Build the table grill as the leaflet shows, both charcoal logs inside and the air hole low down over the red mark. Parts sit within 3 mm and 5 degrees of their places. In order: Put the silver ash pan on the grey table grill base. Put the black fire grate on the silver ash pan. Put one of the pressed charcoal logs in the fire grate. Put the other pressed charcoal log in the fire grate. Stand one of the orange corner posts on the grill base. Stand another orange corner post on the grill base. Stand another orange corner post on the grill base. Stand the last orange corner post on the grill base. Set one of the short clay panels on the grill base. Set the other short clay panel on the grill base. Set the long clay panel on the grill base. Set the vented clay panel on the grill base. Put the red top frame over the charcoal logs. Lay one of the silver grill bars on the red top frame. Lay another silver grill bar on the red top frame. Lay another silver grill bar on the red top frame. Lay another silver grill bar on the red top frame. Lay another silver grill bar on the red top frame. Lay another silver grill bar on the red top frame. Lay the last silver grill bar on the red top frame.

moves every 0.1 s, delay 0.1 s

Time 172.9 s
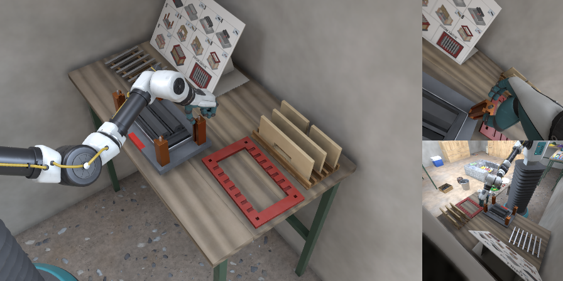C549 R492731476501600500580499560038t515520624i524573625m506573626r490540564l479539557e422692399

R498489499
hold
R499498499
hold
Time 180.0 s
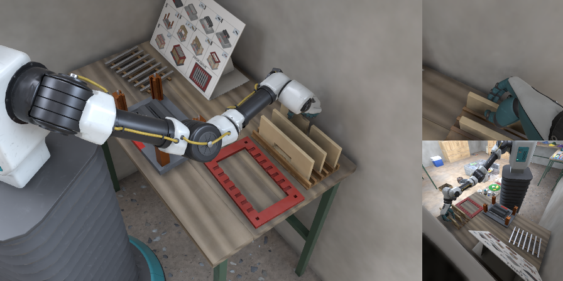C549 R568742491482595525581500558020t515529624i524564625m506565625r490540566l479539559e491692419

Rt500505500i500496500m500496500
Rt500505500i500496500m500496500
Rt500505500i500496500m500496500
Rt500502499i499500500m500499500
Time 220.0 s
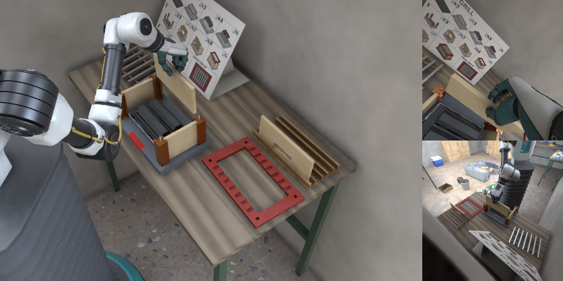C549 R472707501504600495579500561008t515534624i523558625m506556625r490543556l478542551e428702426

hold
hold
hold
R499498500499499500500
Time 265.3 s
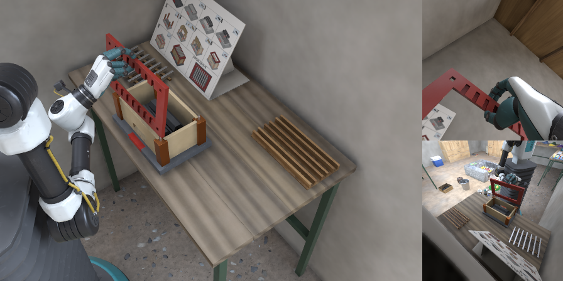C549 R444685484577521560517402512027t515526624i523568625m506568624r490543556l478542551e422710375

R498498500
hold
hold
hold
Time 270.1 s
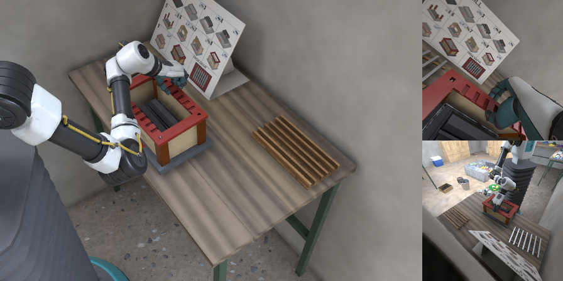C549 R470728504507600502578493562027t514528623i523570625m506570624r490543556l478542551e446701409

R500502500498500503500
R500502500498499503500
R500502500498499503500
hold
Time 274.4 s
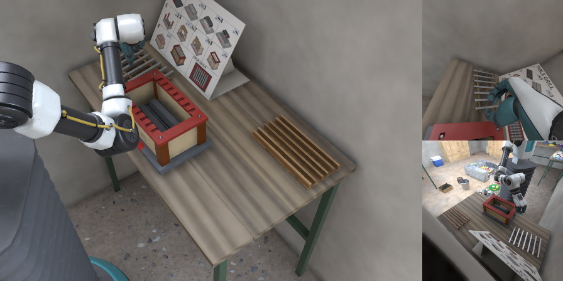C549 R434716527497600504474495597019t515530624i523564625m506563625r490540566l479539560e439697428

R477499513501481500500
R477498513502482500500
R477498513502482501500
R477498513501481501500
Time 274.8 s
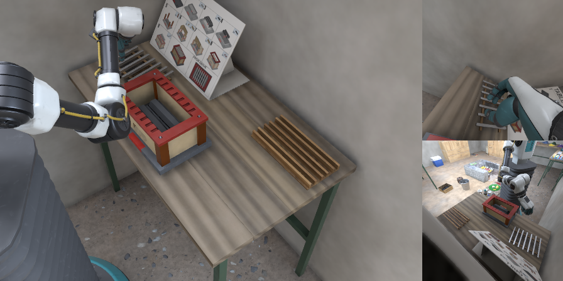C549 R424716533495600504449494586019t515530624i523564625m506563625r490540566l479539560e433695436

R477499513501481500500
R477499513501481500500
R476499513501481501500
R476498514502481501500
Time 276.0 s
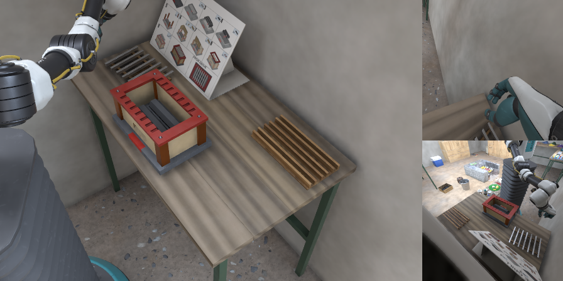C549 R398717549490599503404490525019t515530624i523564625m506563625r490540566l479539560e413663467

hold
hold
hold
hold
R499498497
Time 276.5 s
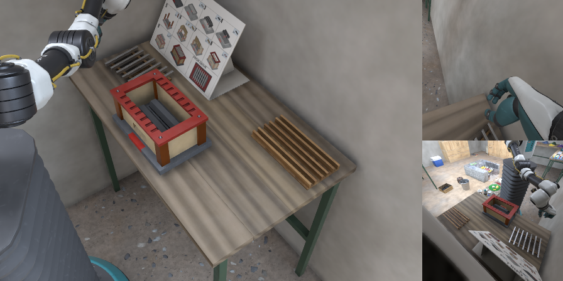C549 R398717549490599502404490525019t515530624i523564625m506563625r490540566l479539560e413662467

R499498496
hold
hold
R499497498
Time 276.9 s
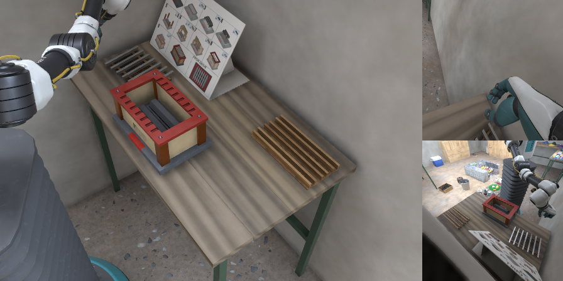C549 R398717548490599502404490525019t515530624i523564625m506563625r490540566l479539560e413664467

hold
B501501498
B505504491
B511509479
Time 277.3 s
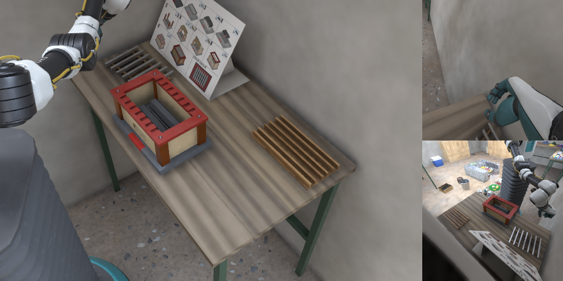C549 R399717548490599502404490525019t515530624i523564625m506563625r490540566l479539560e413664467

B517514467
R497499501500500500500 B522519457
B527523447
B532527438
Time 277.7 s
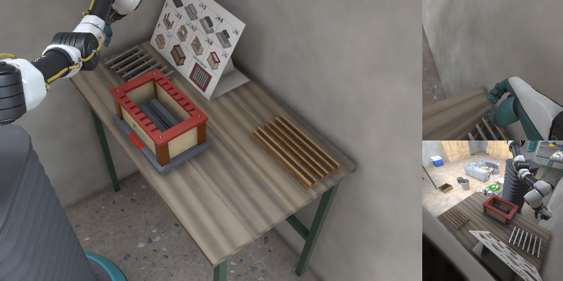C549 R409717550490599504407490535019t515530624i523564625m506563625r490540566l479539560e414664468

B536529431
R499499499 B539530427
B541531423
B542533420
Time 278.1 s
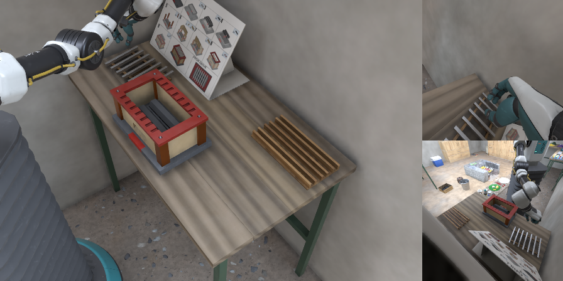C549 R428716552491599506416490554019t515530624i523564625m506563625r490540566l479539560e417664470

B541533420
B540532423
B538530427
B535528433
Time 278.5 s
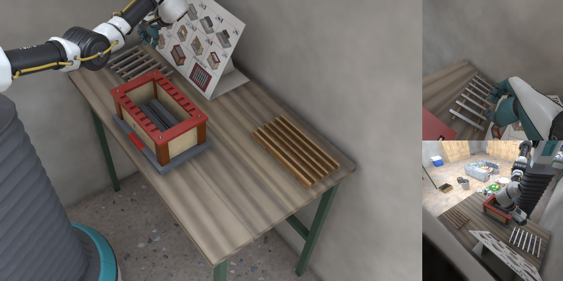C549 R451717548493599507431490572019t515530624i523564625m506563625r490540566l479539560e421664471

B531525440
B527521449
B522518458
B515513470
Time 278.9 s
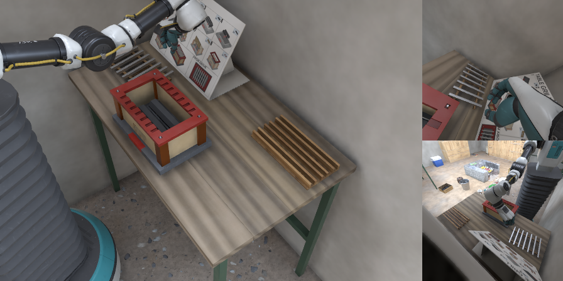C549 R467717543494599508445490583019t515530624i523564625m506563625r490540566l479539560e424664471

B509509480
hold
hold
hold
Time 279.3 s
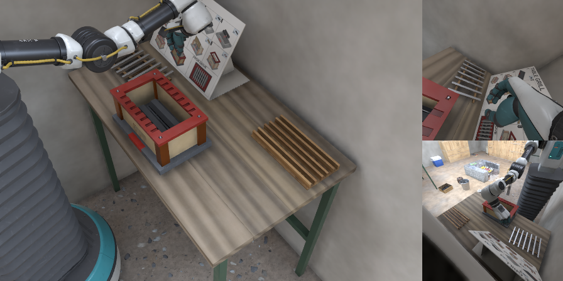C549 R471717540495599509449490585019t515530624i523564625m506563625r490540566l479539560e424665471

hold
hold
hold
hold
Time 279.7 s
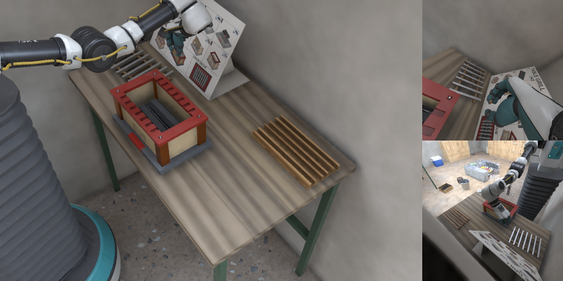C549 R471717540495599509449490585019t515530624i523564625m506563625r490540566l479539560e424664471

hold
hold
R498498499
R498502500e501501501
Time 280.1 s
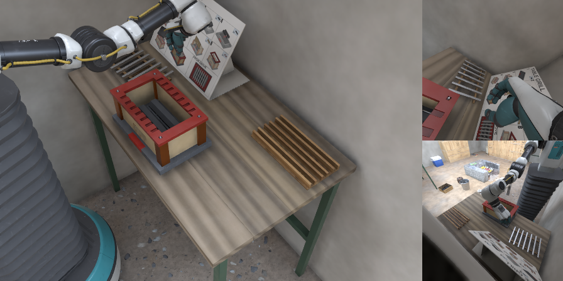C549 R471717540495599509449490585019t515530624i523564625m506563625r490540566l479539560e424664471

R498508500e501508501
R497515499e501517500
R498520499e501520500
R498524499e502520501
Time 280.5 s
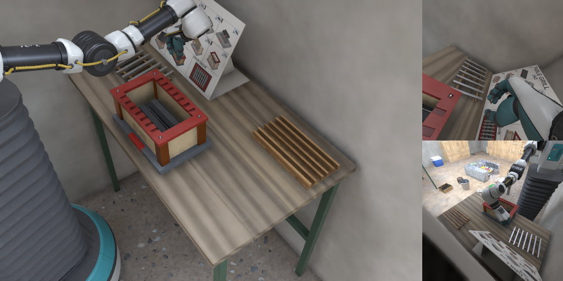C549 R471722540495599509449490585019t515530624i523564625m506563625r490540566l479539560e424668471

R498522499e502520501
R498517500e501520500
R498514500e501521500
R498517499e501522500
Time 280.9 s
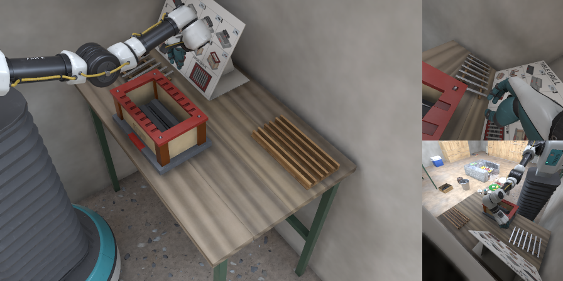C549 R471732540495599509449490585019t515530624i523564625m506563625r490540566l479539560e424677471

R498516499e502522500
R498515499e502523500
R498516500500500500500e502523500
R498517500e502524500
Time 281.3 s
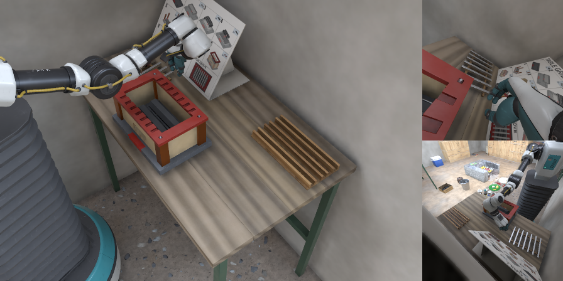C549 R471740540495599509448490585019t515530624i523564625m506563625r490540566l479539560e424687471

R499517499e502525500
R499517499e502526499
R498517499e501527499
R498514500e501527499
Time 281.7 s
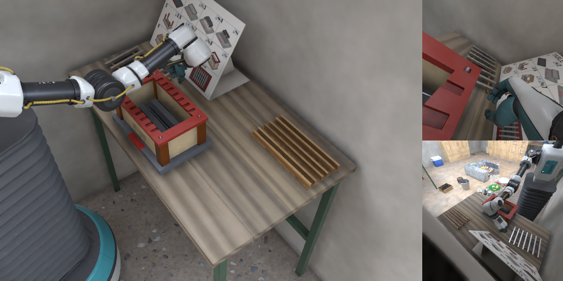C549 R471748540494599509448490585019t515530624i523564625m506563625r490540566l479539560e425699471

R498508500e502523499
hold
R499497500
hold
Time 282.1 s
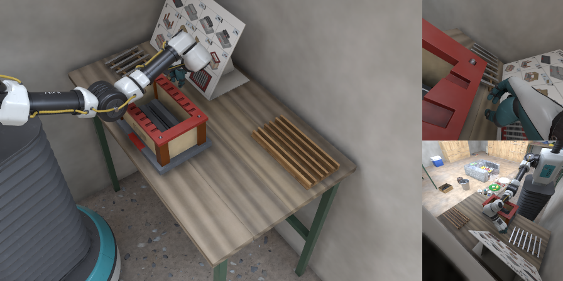C549 R471751540495599509449490585019t515530624i523564625m506563625r490540566l479539560e425708470

hold
R498500499
R495499501
R485497509500497500500
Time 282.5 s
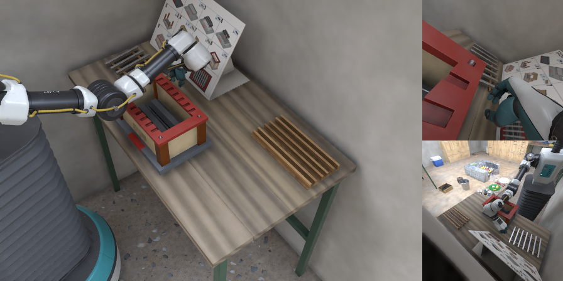C549 R471751540494599509449490585019t515530624i523564625m506563625r490540566l479539560e425708470

R473495517500494500500
R463492525500492499500
R458493528500492499500
R456493530500491500500
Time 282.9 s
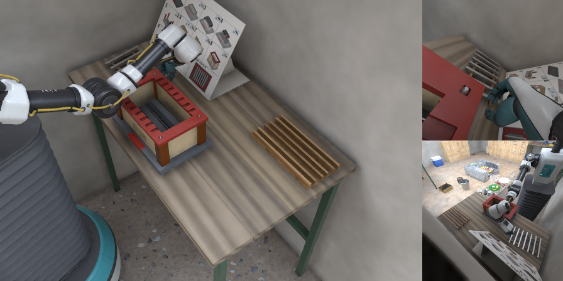C549 R459749548494599508441490580019t515530624i523564625m506563625r490540566l479539560e420710474

R457496529500491500500
R460499527500492500500
R466504522500493500500
R478509514500495500500
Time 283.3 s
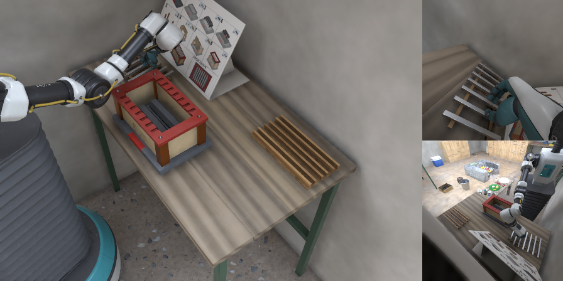C549 R442749560493599507432490573019t515530624i523564625m506563625r490540566l479539560e411709483

R489513507
R495510502
R497505501501499500500
R498501500
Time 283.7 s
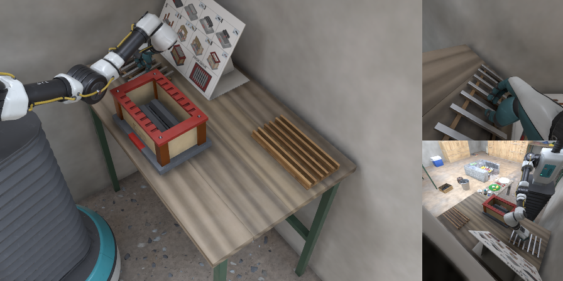C549 R438754563493599507430490570019t515530624i523564625m506563625r490540566l479539560e408708486

R498500500500500500500
hold
hold
hold
R499500500
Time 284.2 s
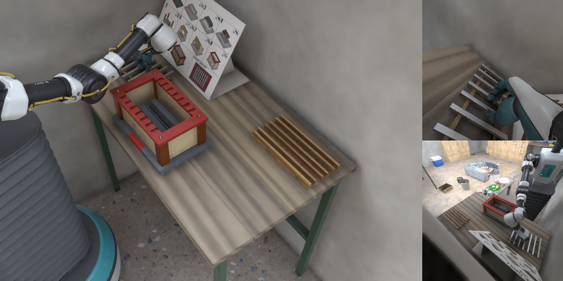C549 R437754563493599507429490570019t515530624i523564625m506563625r490540566l479539560e408707486

R499502500
R499506500
R499508500
R499507500
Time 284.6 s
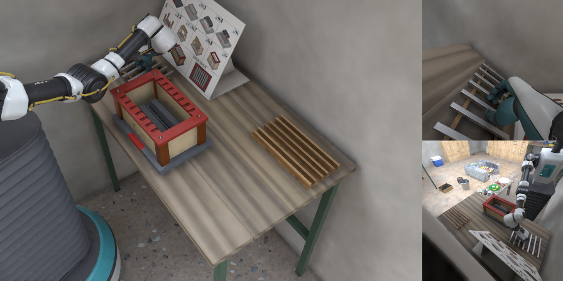C549 R438757563493599507429490570019t515530624i523564625m506563625r490540566l479539560e408707486

R499505499
R499504499
R498504499
hold
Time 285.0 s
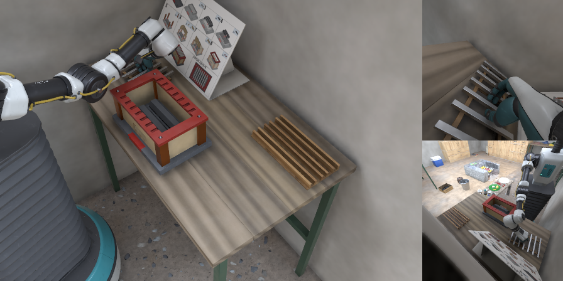C549 R438759563493599507429490570019t515530624i523564625m506563625r490540566l479539560e408706486

hold
hold
Rt500505500i500495500m500496500
hold
Rt500505500i500495500m500496500
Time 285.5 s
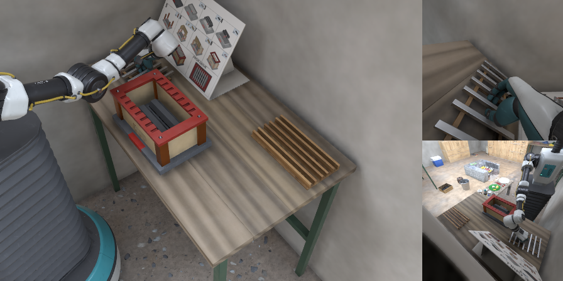C549 R438760563493599507429490570015t515532624i524562625m506562625r490540566l479539560e408706486

Rt500505500i500495500m500496500
Rt500504500i500495500m500496500
Rt500501500i500499500m500495500
Rt501507497i499496498m500498498r500500499
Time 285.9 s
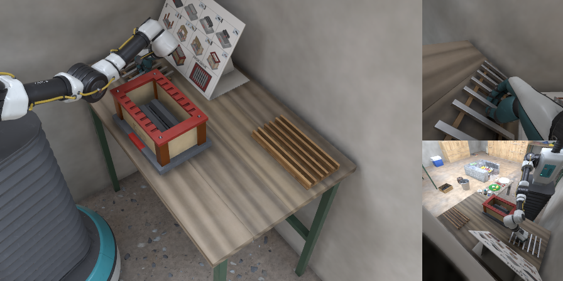C549 R437760563493599507429490570007t515535625i524558626m506558626r490540566l479539560e408706486

Rt502515495i498493497m500495497r500500497l500500498
R499497499t502521492i498490496m500493495
R499488499m500492496r500500497l501500497
R501478499m499491496r500500497
R507466495501502500500i498490496r500500497l501501497
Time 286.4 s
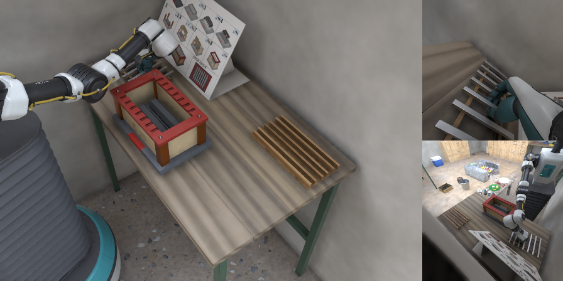C549 R438759563493599507429490570005t515537624i523557625m507557625r490540564l479539557e408707486

R514457490501503501500r500500497
R519454484501504501500
R522453479502505501500r500501497l500500498
R522457473502506502500
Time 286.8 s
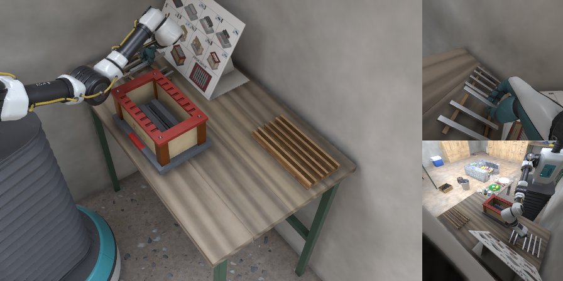C549 R443743560492599509432488572005t515537624i523557625m506557625r490540560l479540555e412707484

R523459467502506502500
R521464462503505502500r500501498l500501498
R521468458504504502500
R518475454503504501500
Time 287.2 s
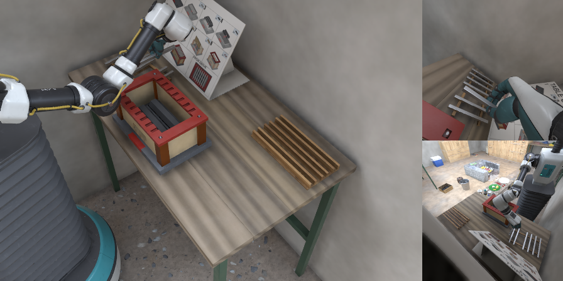C549 R454726546491599514439484577005t515537624i523557625m506557625r490541558l479540553e420710474

R516479451502503501500r499501499l500501499
R512484448501502501500
R509488446
R506493445500499500500
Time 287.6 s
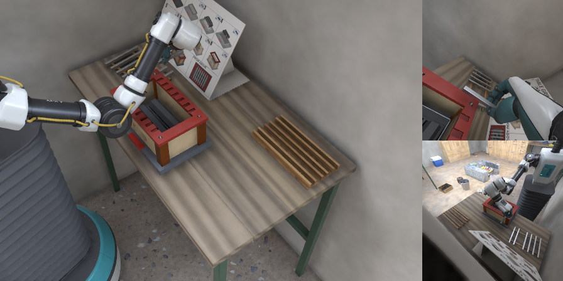C549 R461717526490598518443480579005t515537624i523557625m506557625r490542556l478541551e430713455

R504497445499498500500
R502501444498498501500
R502504445497498501500
R504506446496498500500
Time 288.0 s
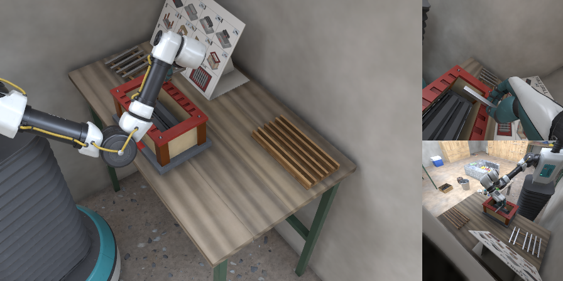C549 R464717503490598516441481579005t515537624i523557625m506557625r490542556l478542551e438713428

R507507448496498500500
R511507453496499499500
R514506460497500498500
R512507472498500497500
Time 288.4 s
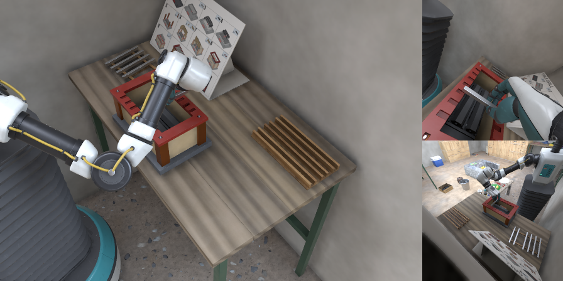C549 R468720481491599511439486578005t515537624i523557625m506557625r490542556l478542551e440703403

R508507483498500498500
R503505492
R501502496
R500499498500500499500
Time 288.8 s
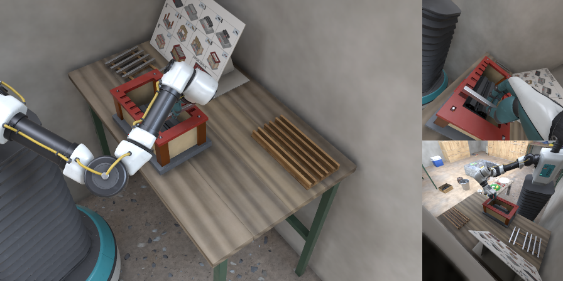C549 R472724472493599508439489579005t515537624i523557625m506557625r490542556l478542551e440698396

R499498499
hold
hold
hold
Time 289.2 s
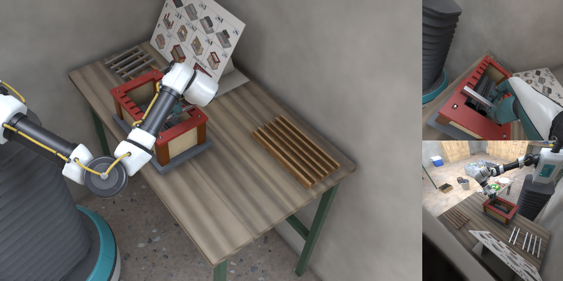C549 R472724472494599508439490579005t515537624i523557625m506557625r490542556l478542551e440697395

hold
hold
R499498500
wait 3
R498500501501500500500
R498503501
R499503500501500500500
R499502500
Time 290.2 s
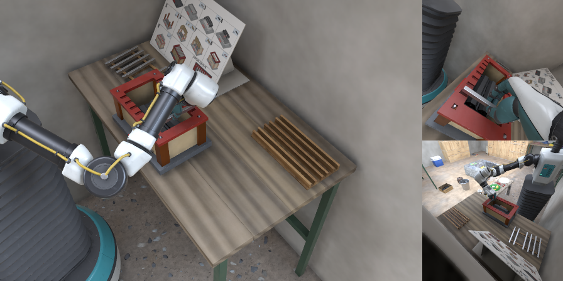C549 R472725472494599509439489578005t515537624i523557625m506557625r490542556l478542551e439698395

R498502500
R498502500
R499502500
R499501500
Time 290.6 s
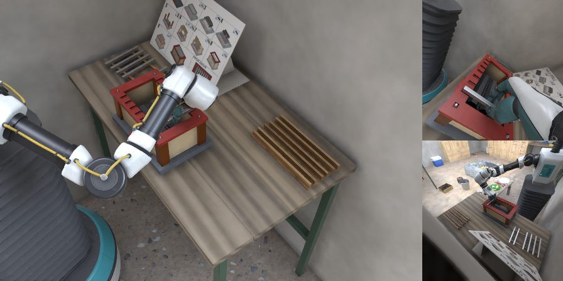C549 R472727472494599510439488578005t515537624i523557625m506557625r490542556l478542551e439698395

R498500500
R498499500
hold
hold
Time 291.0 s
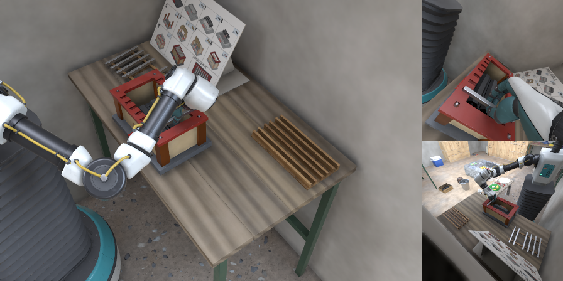C549 R472728472494599510439488578005t515537624i523557625m506557625r490542556l478542551e439699395

hold
Rt500510497i500495499m500496498
R499498500t500501500i500499500m500499500
Rt500498500i500502500m500502500
Rt500497500i500504500m500504500
Ri500503500
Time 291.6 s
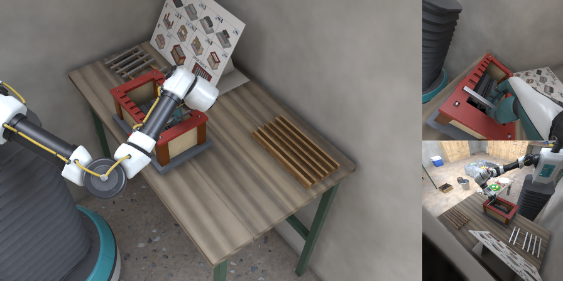C549 R472728472494599510439488578008t515535625i523558626m506558625r490542556l478542551e439699395

Rm500502500
Rt500498500r500500503l500499503
Ri500501500r500499504
Rr501497504l501498506
